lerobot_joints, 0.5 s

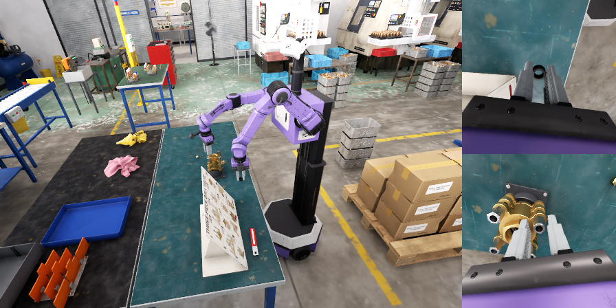R joints 87 10 92 59 -58 -109 -111, 601 -32 158, 0 0 -100, 27 -96 0, 29. L joints 140 4 8 112 -8 -34 105, 461 211 101, 0 0 -100, -98 21 0, 21. Torso joints 819. Base. Camera 734 1254 982, -18 -81 -55, -97 25 -6
{"right_j1.pos": 86.9, "right_j2.pos": 9.6, "right_j3.pos": 91.9, "right_j4.pos": 58.9, "right_j5.pos": -58.2, "right_j6.pos": -109.2, "right_j7.pos": -111.2, "right_grip.pos": 31, "left_j1.pos": 140.0, "left_j2.pos": 3.9, "left_j3.pos": 8.0, "left_j4.pos": 112.2, "left_j5.pos": -8.1, "left_j6.pos": -34.0, "left_j7.pos": 104.8, "left_grip.pos": 22, "t1.pos": 819.3, "forward.pos": 0.0, "left.pos": 0.0, "turn_left.pos": 0.0}

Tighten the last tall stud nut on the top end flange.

{"right_j1.pos": 87.1, "right_j2.pos": 9.5, "right_j3.pos": 91.6, "right_j4.pos": 58.7, "right_j5.pos": -58.1, "right_j6.pos": -109.0, "right_j7.pos": -109.6, "right_grip.pos": 0, "left_j1.pos": 140.0, "left_j2.pos": 3.9, "left_j3.pos": 8.0, "left_j4.pos": 112.2, "left_j5.pos": -8.1, "left_j6.pos": -34.0, "left_j7.pos": 104.8, "left_grip.pos": 12, "t1.pos": 819.3, "forward.pos": 0.0, "left.pos": 0.0, "turn_left.pos": 0.0}
